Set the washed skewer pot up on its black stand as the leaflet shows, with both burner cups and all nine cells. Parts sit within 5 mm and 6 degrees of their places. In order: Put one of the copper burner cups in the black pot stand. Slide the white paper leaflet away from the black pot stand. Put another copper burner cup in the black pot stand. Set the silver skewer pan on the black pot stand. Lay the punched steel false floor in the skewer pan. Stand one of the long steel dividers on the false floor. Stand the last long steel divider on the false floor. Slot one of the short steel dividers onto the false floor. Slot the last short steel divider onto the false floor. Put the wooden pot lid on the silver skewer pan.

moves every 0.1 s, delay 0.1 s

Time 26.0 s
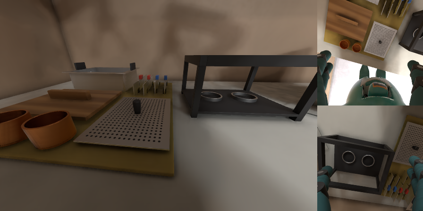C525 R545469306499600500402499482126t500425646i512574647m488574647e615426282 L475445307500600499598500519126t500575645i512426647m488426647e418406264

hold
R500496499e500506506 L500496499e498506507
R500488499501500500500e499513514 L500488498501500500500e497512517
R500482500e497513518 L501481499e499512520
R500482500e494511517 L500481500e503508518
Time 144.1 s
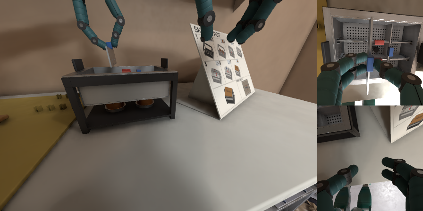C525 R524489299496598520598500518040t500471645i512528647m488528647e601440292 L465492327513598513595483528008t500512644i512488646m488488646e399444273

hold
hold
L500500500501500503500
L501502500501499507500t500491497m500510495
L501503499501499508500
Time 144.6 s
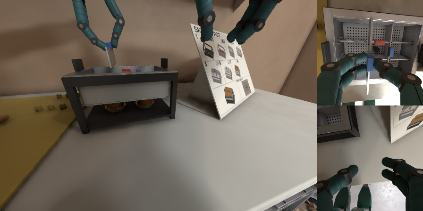C525 R524489299496598520598500518040t500471645i512528647m488528647e601440292 L464492327512598514595485528008t500512644i512488646m488488646e399443273

L501504500
L500505500
L500506499
L500505498
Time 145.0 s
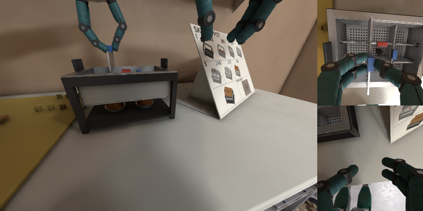C525 R524489299496598520598500518040t500471645i512528647m488528647e600440292 L465494327505599515595491529008t500513645i512489646m488488646e402443275

L500505499
L500506500
L500506501499500500500
L500505502497500499500
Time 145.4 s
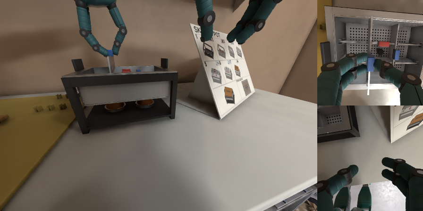C525 R524489299496598520598500518040t500471645i512528647m488528647e601440292 L465496327505599515595491529008t500513645i512489646m488489646e401444275

L500505502496500499500
L499505502497500499500
L499505501
L500505501
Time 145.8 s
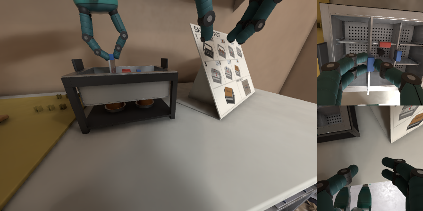C525 R524489299496598520598500518040t500471645i512528647m488528647e601440292 L465499328506599510595491529008t500513645i512489646m488489646e402446276

L500505500
L500506500
L500506500
L500505500
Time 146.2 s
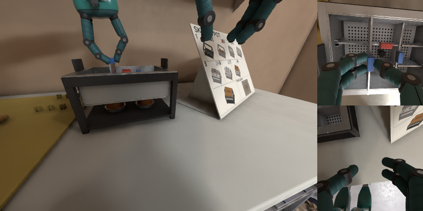C525 R524489299496598520598500518040t500471645i512528647m488528647e601440292 L464501328506599510595491529008t500513645i512489646m488489646e402447276

L500505500
L500506500
L500506500
L500505500
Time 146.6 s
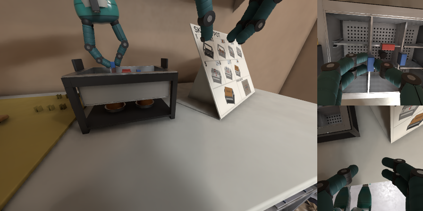C525 R524489299496598520598500518040t500471645i512528647m488528647e601440292 L464504328506599510595491529008t500513645i512489646m488489646e402448276

L500505500
L500506500
L500506500
L500505499
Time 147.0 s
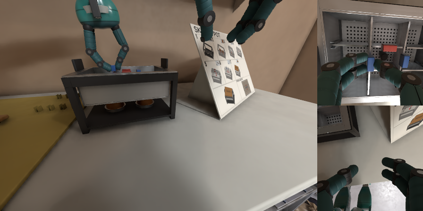C525 R524489299496598520598500518040t500471645i512528647m488528647e601440292 L464506328506599510595491529008t500513645i512489646m488489646e402449276

L500505499t500490496m500508497
L500506500
L500506500
L500505500
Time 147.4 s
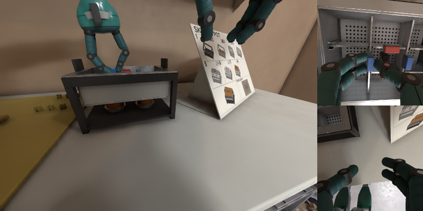C525 R524489299496598520598500518040t500471645i512528647m488528647e601440292 L464509328506599510595491529008t500513645i512489646m488488646e402451276

L500504500
hold
L500499500
hold
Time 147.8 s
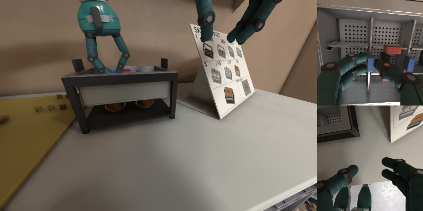C525 R524489299496598520598500518040t500471645i512528647m488528647e601440292 L464510328506599510595491529007t500513645i512489646m488488646e401451276

L500500501
hold
hold
hold
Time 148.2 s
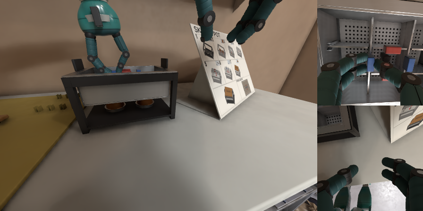C525 R524489299496598520598500518040t500471645i512528647m488528647e601440292 L464509328506599510595491529008t500513645i512489646m488488646e402451276

Lt500492497i500507497m500506497
Lt500497499i500502499m500502499
Lt500501500i500499500m500499500
Lt500502500i500498500m500498500
Lt500504500i500497500m500497500
Li500497500m500497500
Li500497500
Li500497500m500498500
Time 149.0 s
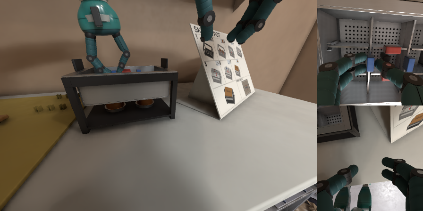C525 R524489299496598520598500518040t500471645i512528647m488528647e601440292 L464509328506599510595491529014t500517645i512486646m488485646e402451276

L500498500t500501500m500498500
L500489500t500501500
L499478500500498500500
L496468498500492500500
